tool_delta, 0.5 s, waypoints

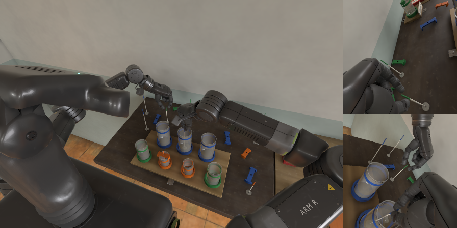R 25 496 463, -5 100 7, -45 -9 89, 0, tips 15 37 124, 16 53 126, 7 44 73, -10 40 65, -21 39 58. L -58 541 647, 7 100 1, -99 7 -12, 4, tips 15 -33 124, 16 -61 125, 6 -44 74, -10 -40 66, -21 -39 60. Base. Camera 652, -4 68 74, 100 6 0

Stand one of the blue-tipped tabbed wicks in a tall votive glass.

R500500501500500500502t500497500i500504500m500500500r500500500l500500500 L500500500500500500496t500490500i501510500m499500499r500500500l500500500 B500500500
